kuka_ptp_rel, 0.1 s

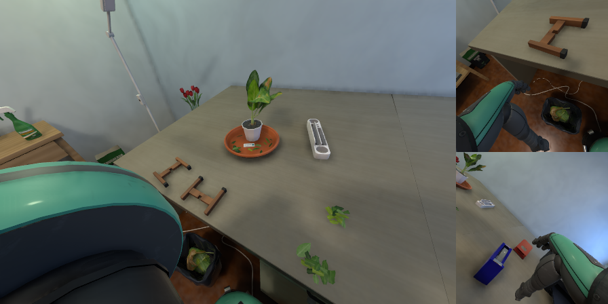R joints -2 29 58 120 89 -80 -44, 409 -452 942, 52 16 -84, 74 40 54, 96, tips 15 -12 123, 21 106 124, 4 106 125, -13 107 122, -28 104 102. L joints -55 8 69 116 71 -62 13, 80 569 724, 9 -35 -93, -49 -83 26, 96, tips 15 15 120, 21 -111 120, 4 -114 120, -13 -118 115, -28 -114 95. Torso joints 179. Base. Head 43 31. Camera 156 61 1233, 50 58 -64, 67 -73 -14

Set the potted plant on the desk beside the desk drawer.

R: PTP_REL {A1 0.03, A2 0.06, A3 0.09, A4 0.04, A5 0.07, A6 -0.05, A7 0.08}
L: PTP_REL {A1 1.17, A2 -0.18, A3 2.92, A4 1.36, A5 3.43, A6 -1.20, A7 0.81}
